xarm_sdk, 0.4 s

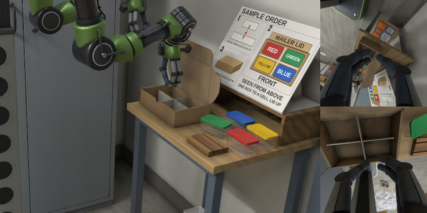R 481 -127 135, 0 -12 -99, 1 -99 12, 16, tips 0 -17 146, 12 16 146, -12 15 146. L 520 165 238, -3 -42 -91, 92 35 -19, 10, tips 0 14 145, 12 -13 146, -12 -13 146. Base. Camera -434 -1483 706, 50 78 -38, 85 -52 7
right.set_servo_cartesian([481.5, -126.7, 135.0, 173.1, -0.1, 0.8])
right.set_gripper_position(106)
right.move_thumb(0.0, -17.3, 145.7)
right.move_index(11.5, 15.8, 146.3)
right.move_middle(-11.5, 15.5, 146.3)
left.set_servo_cartesian([520.3, 164.7, 237.7, -168.0, 22.0, 115.4])
left.set_gripper_position(70)
left.move_thumb(0.0, 14.3, 145.4)
left.move_index(11.5, -13.3, 146.5)
left.move_middle(-11.5, -13.2, 146.4)
base.move(0.0, 0.0, 0.0)

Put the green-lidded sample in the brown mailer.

right.set_servo_cartesian([481.2, -141.2, 137.4, 168.4, -6.2, 12.0])
right.set_gripper_position(294)
right.move_thumb(0.0, -34.3, 145.7)
right.move_index(11.5, 32.8, 146.3)
right.move_middle(-11.5, 32.5, 146.3)
left.set_servo_cartesian([520.4, 164.7, 237.6, -168.1, 22.0, 115.4])
left.move_thumb(0.0, 14.1, 145.3)
left.move_index(11.5, -13.4, 146.4)
left.move_middle(-11.5, -13.1, 146.6)
